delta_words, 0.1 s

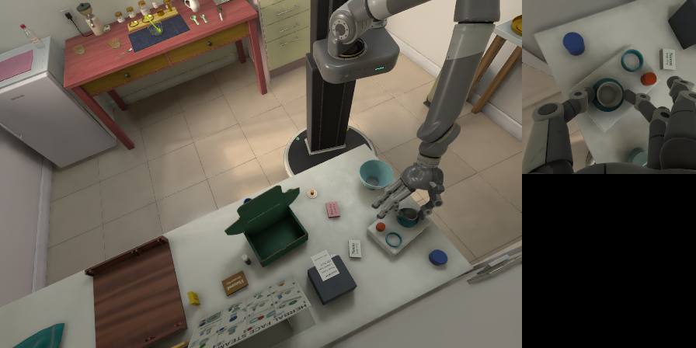R 369 871 355, -15 84 -52, -99 -11 11, 47, tips 0 -36 176, 30 102 172, 0 34 178, -30 103 173. Base. Camera 951, -13 84 53, 99 15 0

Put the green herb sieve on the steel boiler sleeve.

R left 2 up 22 away 1 open 5t500496500i500519487m500504500r500514490
